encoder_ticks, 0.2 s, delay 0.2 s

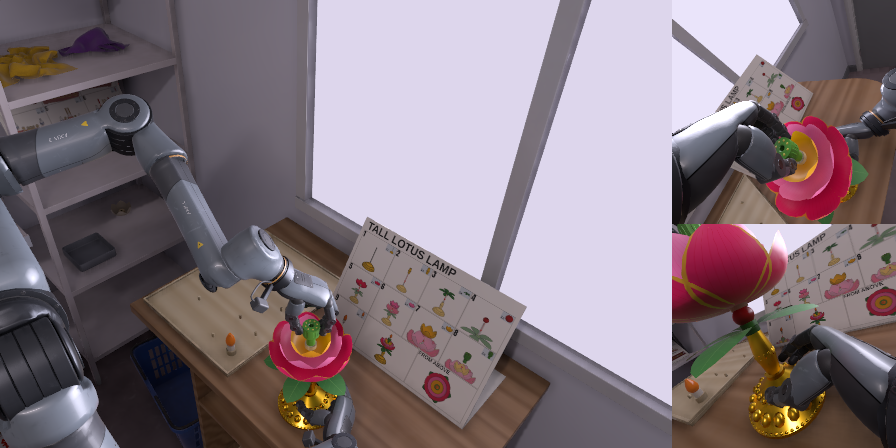R joints 1 23 5 78 103 -63 -26, 514 -220 43, -3 91 -41, 98 12 19, 48, tips 22 17 124, 26 77 124, 6 85 125, -13 41 61. L joints 101 20 -99 98 56 -55 88, 515 -201 241, 1 2 -100, -89 46 0, 26, tips 16 -26 123, 26 -70 125, 6 -68 125, -13 -40 62. Torso joints 761. Base. Camera 66 -761 1034, 53 60 -60, 77 -64 5
2059,2314,2110,2939,3221,1328,1750,48,22,17,124,26,77,124,6,85,125,-13,41,61,3193,2274,920,3158,2689,1418,3049,26,16,-26,123,26,-70,125,6,-68,125,-13,-40,62,761,0,0,2048

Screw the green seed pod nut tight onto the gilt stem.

2063,2314,2104,2926,3212,1331,1750,33,17,21,123,26,77,124,6,77,125,-13,41,61,3230,2320,883,3121,2997,1732,2412,25,16,-25,123,26,-71,125,6,-70,125,-13,-40,62,760,0,0,2048
